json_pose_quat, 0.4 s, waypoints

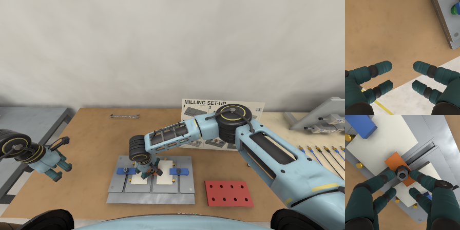R 294 113 82, 0 0 -100, -79 62 0, 24, tips 19 -20 131, 19 20 131, -19 20 131, -19 -20 131. L 273 450 161, 0 1 -100, -58 -82 -1, 29, tips 19 23 109, 19 -23 109, -19 -23 109, -19 23 109. Base. Head 0 50. Camera 130 3 668, 65 0 -76, 0 -100 0
{"right": {"position": [0.294, 0.113, 0.082], "rotation": [0.000, 0.438, -0.899, 0.001], "gripper": 0.024, "thumb": [0.019, -0.020, 0.131], "index": [0.019, 0.020, 0.131], "middle": [-0.019, 0.020, 0.131], "ring": [-0.019, -0.020, 0.131]}, "left": {"position": [0.273, 0.450, 0.161], "rotation": [0.003, -0.953, 0.302, -0.001], "gripper": 0.029, "thumb": [0.019, 0.023, 0.109], "index": [0.019, -0.023, 0.109], "middle": [-0.019, -0.023, 0.109], "ring": [-0.019, 0.023, 0.109]}, "base": [0.000, 0.000, 0.000], "head": [-0.001, 0.868]}

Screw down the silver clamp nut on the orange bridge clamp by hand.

{"right": {"position": [0.278, 0.117, 0.082], "rotation": [0.001, 0.785, -0.619, 0.001], "gripper": 0.023}, "left": {"gripper": 0.030, "ring": [-0.019, 0.024, 0.108]}, "base": [0.000, 0.000, -0.001]}
